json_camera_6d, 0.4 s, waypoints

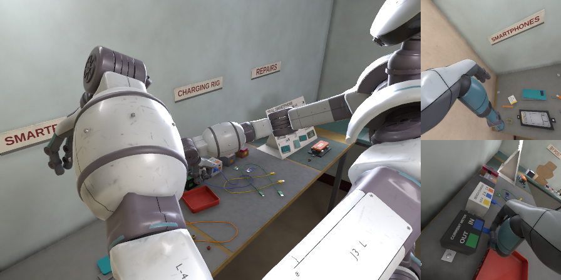R -42 205 1374, -7 89 45, 75 -25 61, 0, tips 23 52 133, 27 69 135, 9 56 78. L -267 65 630, 0 90 44, 95 13 -27, 119, tips 22 14 152, 30 -130 154, 6 -130 154. Base. Camera 825, 0 -90 -44
{"right": {"position": [-0.042, 0.205, 1.374], "rotation": [-0.653, -0.378, 0.656, 0.754, -0.247, 0.608], "gripper": 0.000, "thumb": [0.023, 0.052, 0.133], "index": [0.027, 0.069, 0.135], "middle": [0.009, 0.056, 0.078]}, "left": {"position": [-0.267, 0.065, 0.630], "rotation": [0.302, -0.418, 0.857, 0.953, 0.133, -0.271], "gripper": 0.119, "thumb": [0.022, 0.014, 0.152], "index": [0.030, -0.130, 0.154], "middle": [0.006, -0.130, 0.154]}, "base": [0.000, 0.000, 0.000]}

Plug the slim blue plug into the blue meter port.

{"right": {"position": [-0.048, 0.203, 1.378], "rotation": [-0.654, -0.377, 0.656, 0.754, -0.247, 0.609], "gripper": 0.000, "thumb": [0.025, 0.059, 0.129], "index": [0.029, 0.060, 0.130], "middle": [0.009, 0.056, 0.078]}, "left": {"position": [-0.268, 0.066, 0.632], "rotation": [0.302, -0.418, 0.857, 0.953, 0.131, -0.271], "gripper": 0.119, "thumb": [0.022, 0.014, 0.152], "index": [0.030, -0.130, 0.154], "middle": [0.006, -0.130, 0.154]}, "base": [0.000, 0.000, 0.000]}
